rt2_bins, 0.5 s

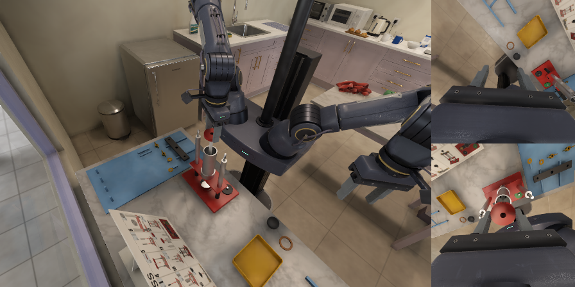R 359 21 334, 0 0 -100, -34 -94 0, 54. L 253 442 365, 0 0 -100, 65 -76 0, 63. Base. Camera 713 362 762, -53 -48 -70, -73 67 9

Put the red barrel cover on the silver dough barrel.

0 128 128 90 128 128 128 138 128 128 128 128 128 128 109 128 128 128
